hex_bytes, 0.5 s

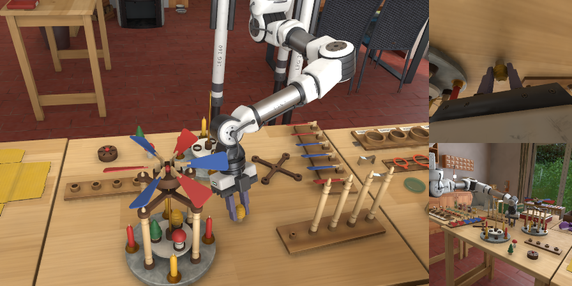R 94 675 620, 20 94 -28, 82 0 58, 29. Base. Camera 703, 3 59 80, 100 -5 0

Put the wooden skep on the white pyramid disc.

93E9DB3CC86F80F929CA4800800800
